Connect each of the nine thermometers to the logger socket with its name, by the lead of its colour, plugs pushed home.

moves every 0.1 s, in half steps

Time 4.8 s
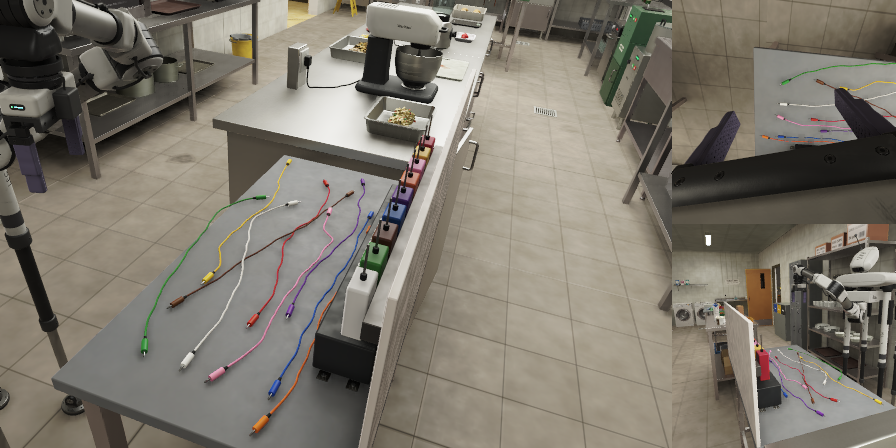C533 R406588414500600501500499600110e409565497

hold
R500494500
R500480500e500482500
R500464500e500464500
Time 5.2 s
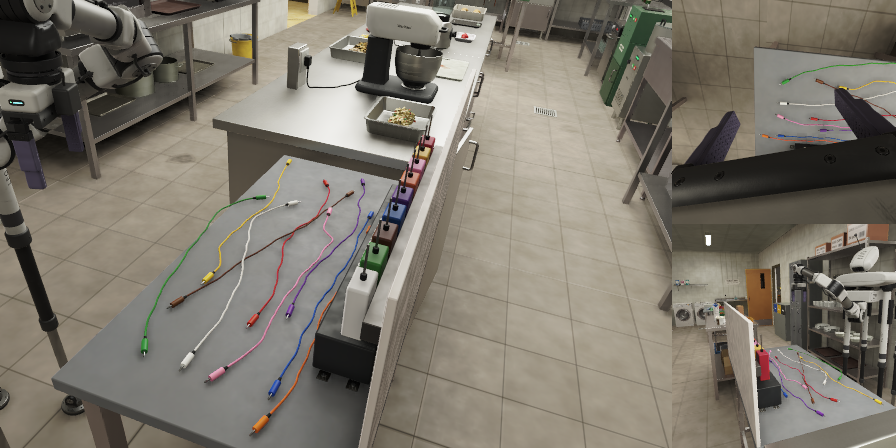C533 R407586414500600501500499600110e409564497

R500452500e500452500
R500452500e500454500
R500460500e502456500
R500476500e502470502
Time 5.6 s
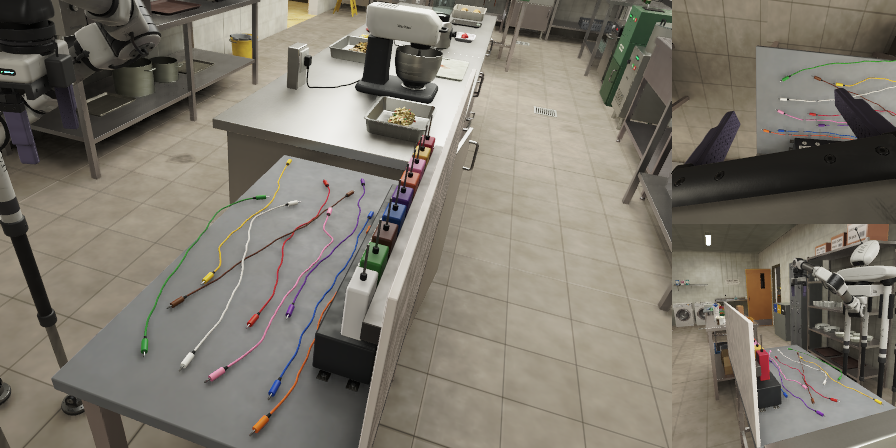C533 R406577414500600501500499600110e409555497

hold
hold
hold
hold
hold
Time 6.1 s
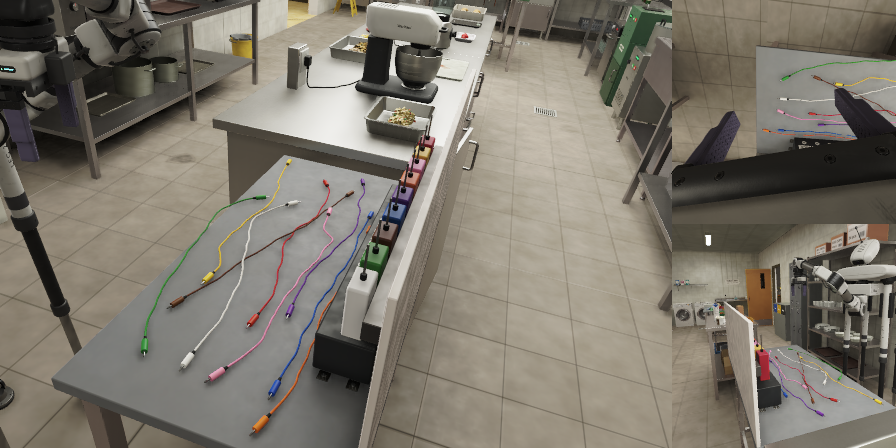C533 R407577414500600501500499600110e410554497

B501502499
B505506496
B510512491
B516518486
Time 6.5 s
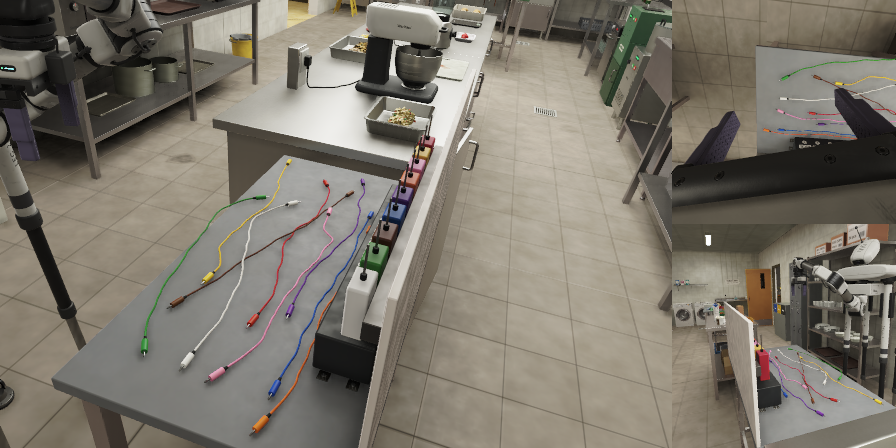C533 R407576414500600501501499600110e411553498

B520524481
B525530478
B529534474
B532538472
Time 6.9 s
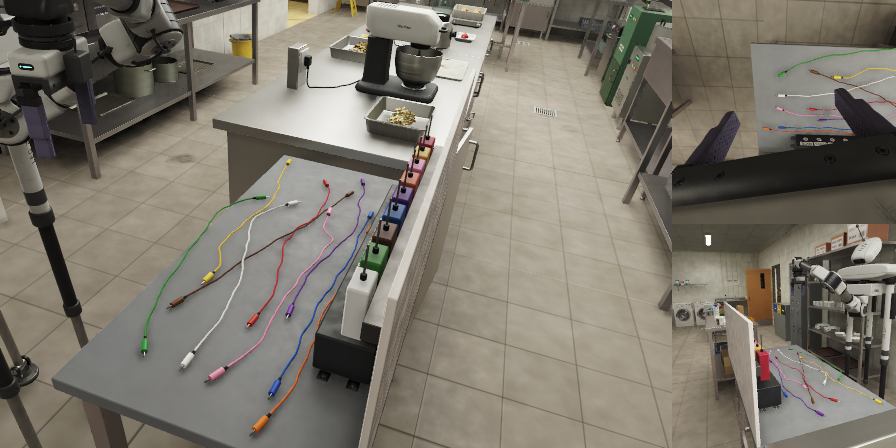C533 R412576418500600501507499600110e421553501

B535541469
B537543468
B538544467
B538544467
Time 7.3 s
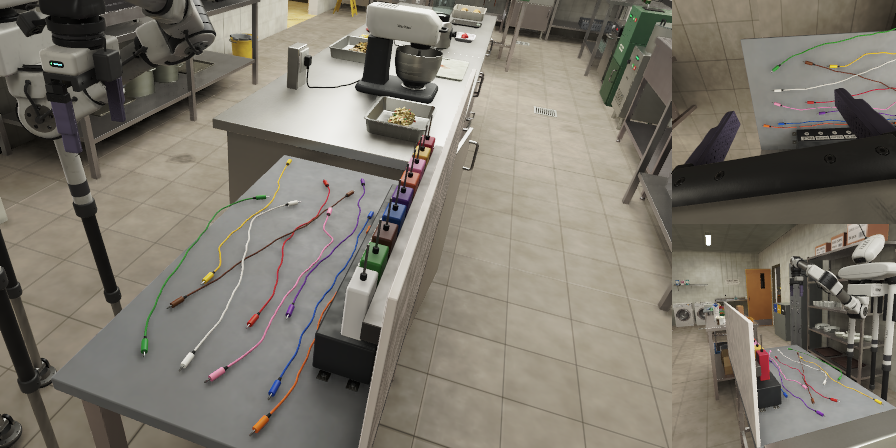C533 R420576423500600501516499599110e437553504

B537543467
B536541468
B533539470
B531536472
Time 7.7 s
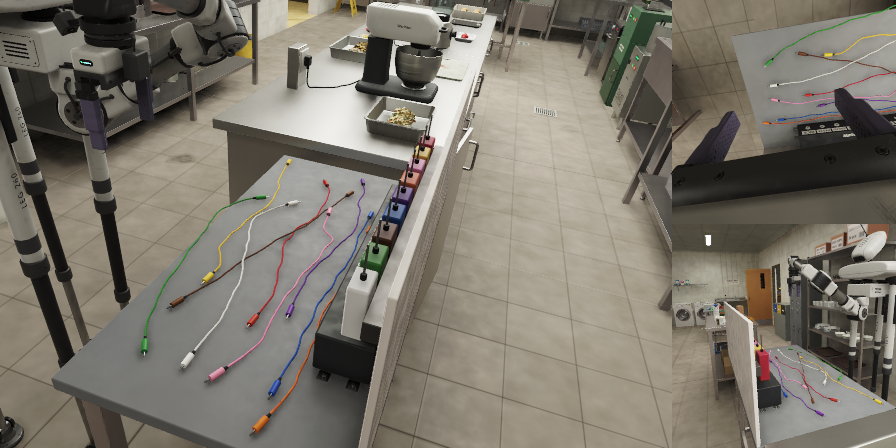C533 R428576426500600501523499597110e452553506

B527532476
B523527479
B518522484
B513516488
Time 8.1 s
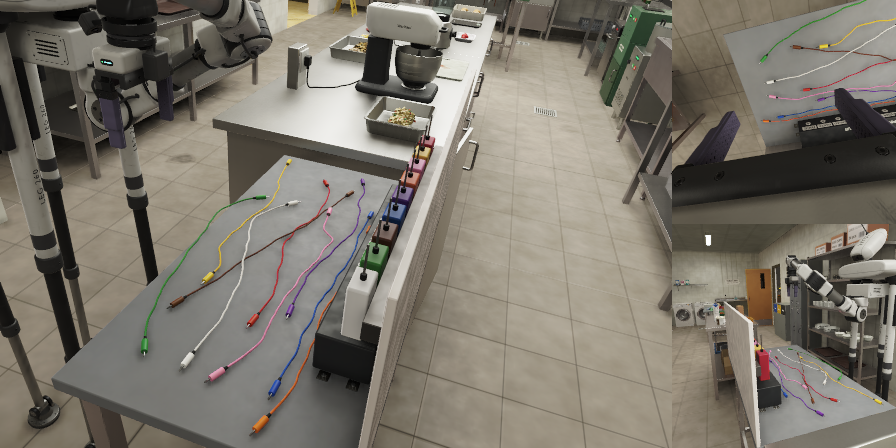C533 R434577428500600501530499595110e463553507

B508510493
hold
R497500499
hold
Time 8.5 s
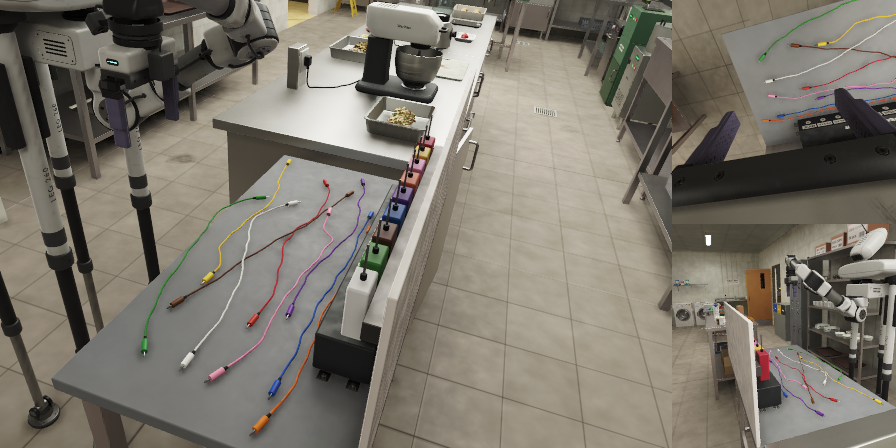C533 R436577429500600501531499595110e465554507

hold
hold
hold
hold
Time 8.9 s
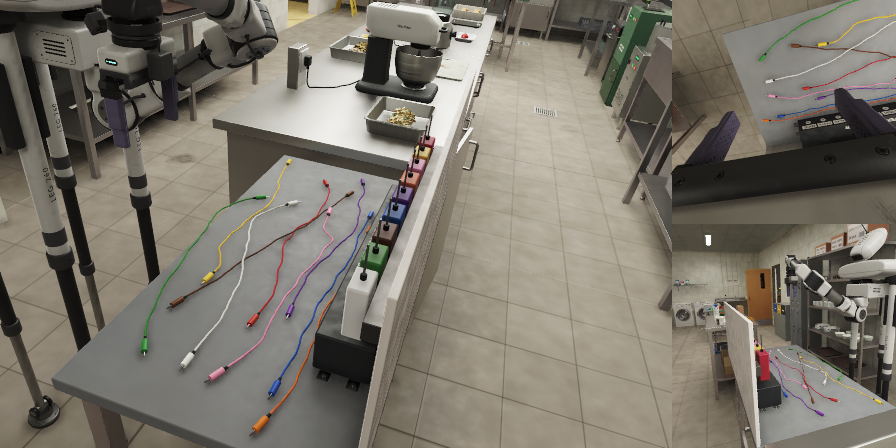C533 R436577429500600501531499595110e465554507

R508506512501504502460
R517512526499510504460
R533524550502520508460
R546532569503528510460
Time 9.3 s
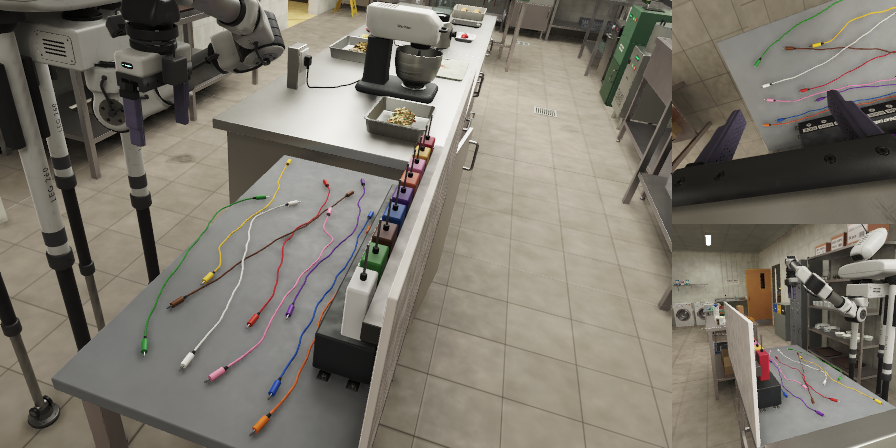C533 R440580436497600502540500592087e468558511

R555538585506532511460e536558572
R558540588508534512460e521538590
R559542590510534511460e505520595
R559542590510534511466e492502599
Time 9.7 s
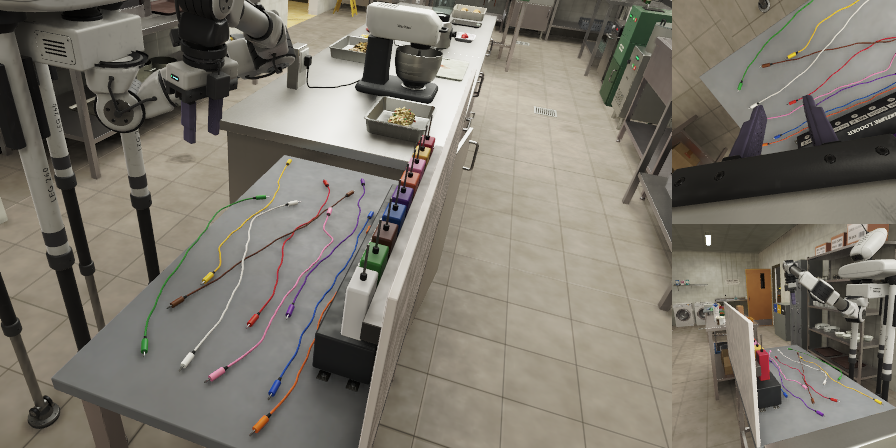C533 R452588453490599508561500580036e473566528

R559540590510536511500e490506592
R559540590509536510500e488510581
R559542590511536509500e483506577
R559542590511536507500e473490574
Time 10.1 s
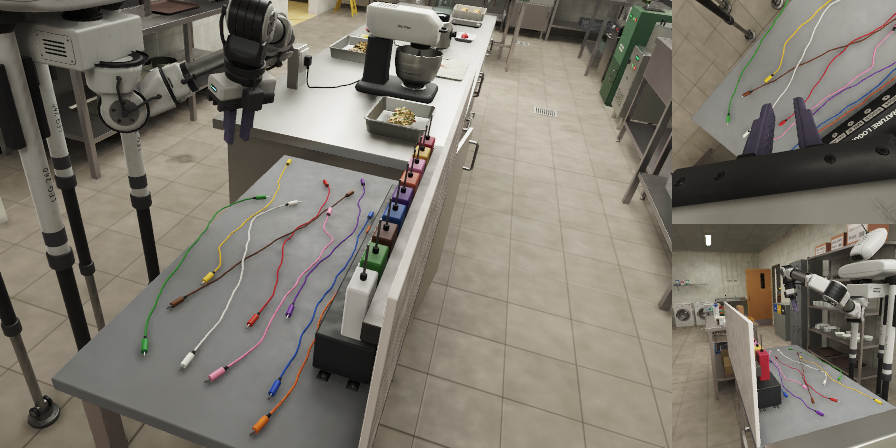C533 R462595469486598516576500565023e471568546

R559542590513536506500e467482567
R559542590513536506500e467482559
R561542592514536506500e469484552
R561540592514536506500e471486547
